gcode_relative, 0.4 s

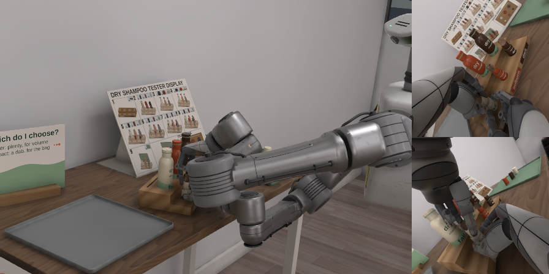R 611 117 881, 95 16 -28, 17 -99 0, 11, tips 16 33 134, 16 70 135, 7 49 68, -11 46 60. L 615 114 917, 19 21 -96, -91 40 -9, 15, tips 16 -34 135, 26 -65 136, 7 -67 135, -11 -43 71. Base. Camera -22 1462 1497, 39 -88 -28, -90 -42 7

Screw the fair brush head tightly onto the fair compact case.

T1 G91 G1 X0.0 Y0.0 Z0.0 A0.0 B0.0 C0.0 S0.0
T2 G91 G1 X-0.6 Y-0.3 Z-1.0 A0.0 B0.0 C0.0 S0.0
T2 M100 (thumb) 0.4 -13.7 -4.6
T2 M100 (index) -1.8 6.2 -2.8
T2 M100 (middle) -0.9 4.0 -2.5
T2 M100 (ring) 0.0 0.2 -2.7
